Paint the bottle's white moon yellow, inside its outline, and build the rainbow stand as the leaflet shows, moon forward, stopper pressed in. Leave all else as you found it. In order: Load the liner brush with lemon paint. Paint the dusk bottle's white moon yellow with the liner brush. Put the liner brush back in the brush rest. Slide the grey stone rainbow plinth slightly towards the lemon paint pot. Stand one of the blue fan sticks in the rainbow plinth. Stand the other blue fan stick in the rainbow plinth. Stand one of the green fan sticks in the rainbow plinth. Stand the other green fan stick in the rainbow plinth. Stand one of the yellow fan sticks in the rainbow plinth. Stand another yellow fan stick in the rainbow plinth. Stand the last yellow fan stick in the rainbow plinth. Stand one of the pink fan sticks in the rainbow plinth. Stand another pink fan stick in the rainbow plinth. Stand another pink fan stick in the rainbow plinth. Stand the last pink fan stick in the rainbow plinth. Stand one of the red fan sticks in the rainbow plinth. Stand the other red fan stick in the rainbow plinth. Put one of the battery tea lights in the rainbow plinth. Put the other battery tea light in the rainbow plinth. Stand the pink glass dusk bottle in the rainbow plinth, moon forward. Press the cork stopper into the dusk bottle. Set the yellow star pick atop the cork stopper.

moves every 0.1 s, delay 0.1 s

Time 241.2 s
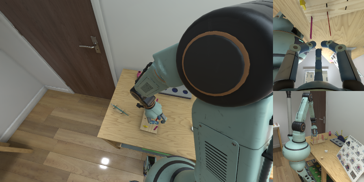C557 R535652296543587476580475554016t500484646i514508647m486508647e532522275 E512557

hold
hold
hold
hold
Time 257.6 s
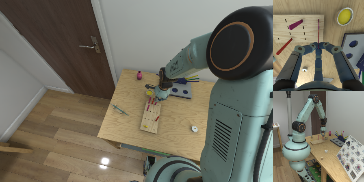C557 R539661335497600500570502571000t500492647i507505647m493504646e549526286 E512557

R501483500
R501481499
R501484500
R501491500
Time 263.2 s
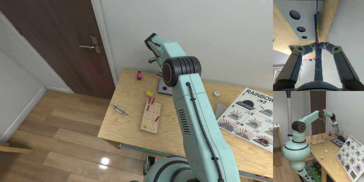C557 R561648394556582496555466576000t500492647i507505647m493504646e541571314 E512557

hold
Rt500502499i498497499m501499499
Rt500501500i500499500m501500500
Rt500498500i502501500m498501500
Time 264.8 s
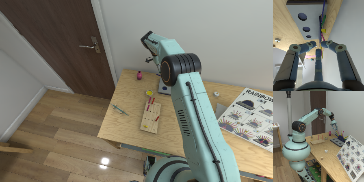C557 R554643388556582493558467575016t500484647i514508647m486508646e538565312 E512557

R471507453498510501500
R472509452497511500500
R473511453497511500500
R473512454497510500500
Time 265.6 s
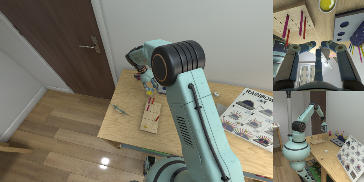C557 R531650349553581474575470558016t500484647i514508647m486508646e528549301 E512557

R495502492
hold
hold
hold
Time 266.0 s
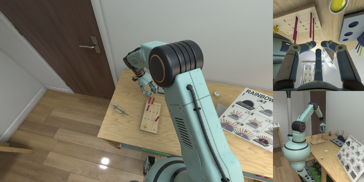C557 R528651344552580470578471556016t500484647i514508647m486508646e526549300 E512557

hold
hold
hold
hold
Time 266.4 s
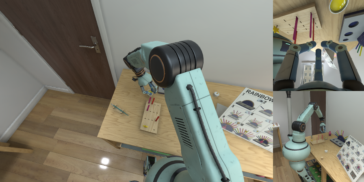C557 R528651344551580470578471556016t500484647i514508647m486508646e526549300 E512557

R499503495500495500500
R497506491500489500500
R496508488500486500500
R496509488500486500500
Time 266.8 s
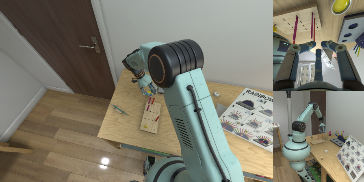C557 R528653342554580474573471562016t500484647i514508647m486508646e525547298 E512557

R497510490500488500500
R497510493500492500500
R498512496500496500500
R499512499
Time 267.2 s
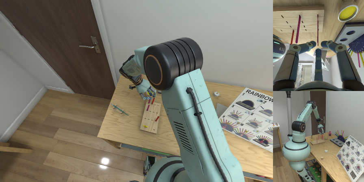C557 R527657339557580484562471573016t500484647i514508647m486508646e522545296 E512557

R499508500
R500503500
hold
Rt500505500i496497500m504498500
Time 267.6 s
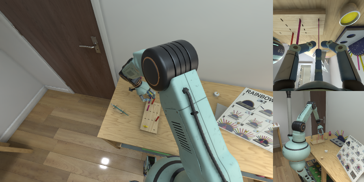C557 R527660338558580484561471574016t500484647i514508647m486508646e521547296 E512557

hold
Rt500505500i495497500m504498500
Rt500505500i495497500m504497500
Rt500505500i495497500m504497500
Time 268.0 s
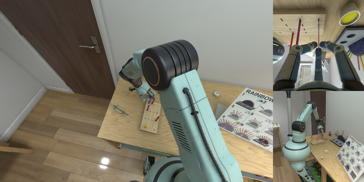C557 R527660338557580484561471574008t500489647i510506647m490506646e521547296 E512557

Rt500505500i495497500m504497500
Rt500502499i498499499m501500499
Rt500503498i496497497m504498498
hold
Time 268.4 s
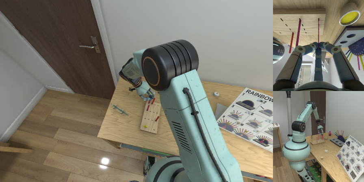C557 R527660338557580484561471574002t500492648i507505648m492505647e522547296 E512557

Rm503498498
hold
hold
hold
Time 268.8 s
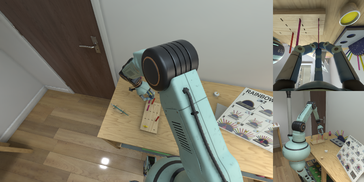C557 R527660338557580484561471574001t500492647i507505647m492504647e521547296 E512557

R500491500
R501483500
R501481499
R501484499
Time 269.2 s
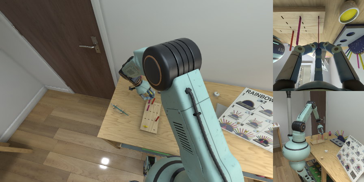C557 R527657338557580484561471574001t500492647i507505647m492504647e522544295 E512557

R501490500
hold
hold
hold
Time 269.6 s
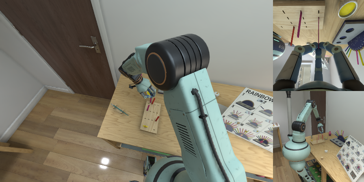C557 R527652338557580484561471574001t500492647i507505647m492504646e523542293 E512557

hold
hold
hold
hold
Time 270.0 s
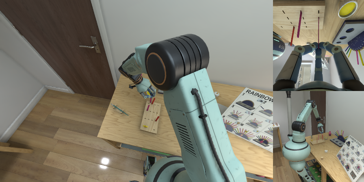C557 R527652338557580484561471574001t500492647i507505647m492504646e523542294 E512557

hold
hold
R508498508501500502500
R519495517501500504500
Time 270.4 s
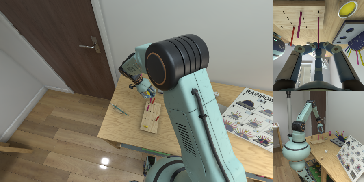C557 R527652338557580484561471574001t500492647i507505647m492504646e523542294 E512557

R532491525501499506500
R541489530502499508500
R547488531503499509500
R551489529503499510500
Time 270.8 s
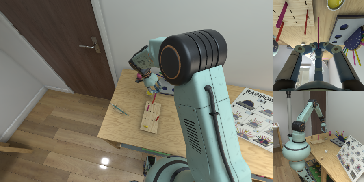C557 R539649348550585486563475574001t500492647i507505647m492504646e533539295 E512557

R553489526503499510500
R556490524503499510500
R557491522503499510500
R557492519503499511500
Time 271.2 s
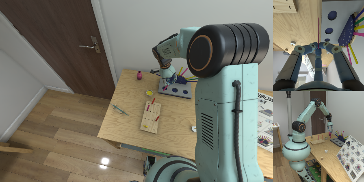C557 R561645360537592490566482573001t500492647i507505647m492504646e548536296 E512557

R558492517503500511500
R557493516503500510500
R557494516503499510500
R557494517503499510500
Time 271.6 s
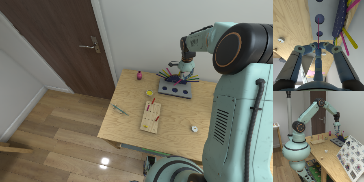C557 R585642368521598494568490573001t500492647i507505647m492504646e564537297 E512557

R555495517503499510500
R549496516503499509500i497496498m502499499
R538497513502499506500
R526499509501500504500
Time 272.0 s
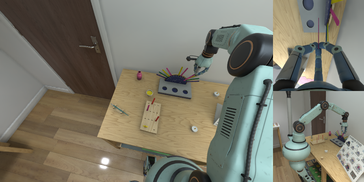C557 R608640376506600498568498574001t500492647i507504647m492504646e579545300 E512557

R512499505501500502500
hold
R500500500
hold
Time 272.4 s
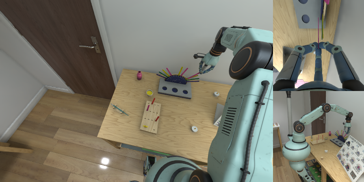C557 R615639378502600499567499574001t500492647i507504647m492504646e584550301 E512557

hold
hold
hold
R499500501
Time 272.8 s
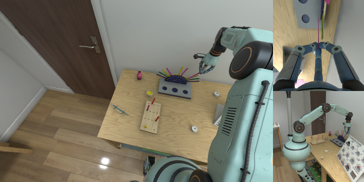C557 R615639378502600499567499574001t500492647i507504647m492504646e584550301 E512557

R497502505501500502500
R495505510501501503500
R495507510501501503500
R496506508
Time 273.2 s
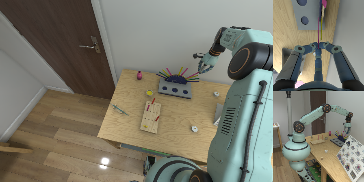C557 R614640380500600500568500574001t500492647i507504647m492504646e584552303 E512557

R498505505
R499503504
R499501503
R499501502
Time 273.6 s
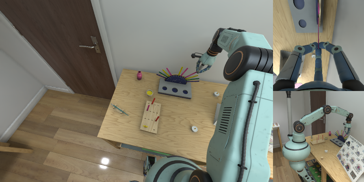C557 R612642383499600500568501573001t500492647i507504647m492504646e584555304 E512557

R499502501
R499503501
R498504501
R497504500
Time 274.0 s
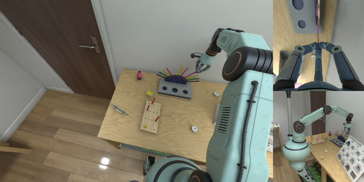C557 R612643384499600500568501573001t500492647i507504647m492504646e584556305 E512557

R496505500
R495507500
R494508500
R494508500
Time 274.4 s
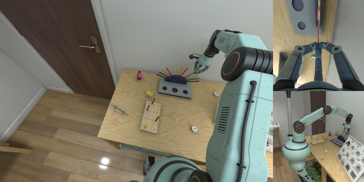C557 R611645384499600500568501573001t500492647i507504647m492504646e584556305 E512557

R496505500
hold
hold
hold
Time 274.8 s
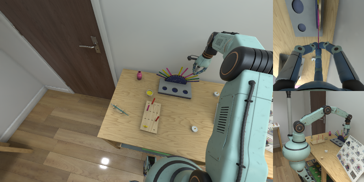C557 R609648384499600500568501573001t500492647i507504647m492504646e583556305 E512557

hold
hold
Ri497497498m501499499
Rt500502499i499498499m501499500
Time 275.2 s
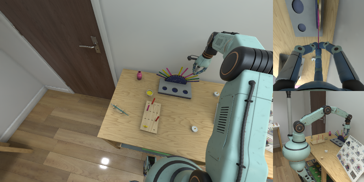C557 R609648384499600500568501573001t500492647i507504647m492504646e583556305 E512557

Rt500499500i501500500m500501500
Rt500497500i502501500m498501500
Rt500495500i504502500m496502500
Rt500492500i507504500m494503500
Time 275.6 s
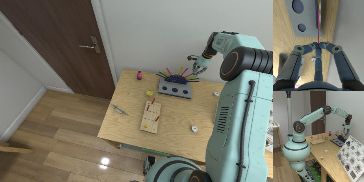C557 R609648384499600500568501573004t500490647i508505647m492505647e583556305 E512557

Rt500495500i505503500
hold
hold
R501494499
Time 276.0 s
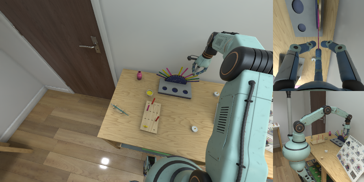C557 R609648384499600500568501573016t500484647i514508647m487508646e583556305 E512557

R503485498
R497481493500501499500i500500499
R486484486499502498500
R472487478498502498500
